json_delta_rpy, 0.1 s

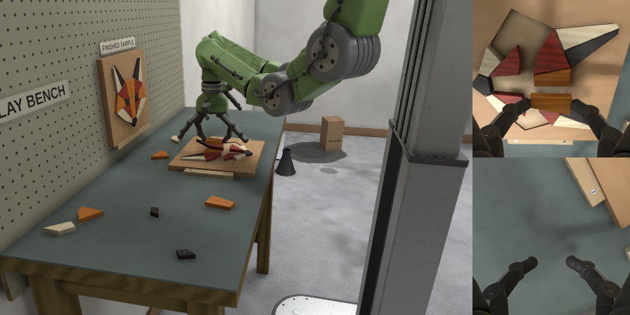R 493 -335 65, 0 0 -100, 55 84 0, 126, tips 18 -104 128, 18 104 128, -18 26 147, -18 -26 147. L 438 -105 59, 0 0 -100, 100 1 0, 126, tips 18 98 132, 18 -105 127, -18 -33 147, -18 33 147. Base. Camera 142 895 449, 20 -90 -39, -98 -22 0

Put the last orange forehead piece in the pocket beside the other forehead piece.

{"left": {"position": {"x": -0.1, "y": -0.4, "z": -3.9}, "rotation": {"roll": 0.3, "pitch": 0.0, "yaw": 0.3}}}
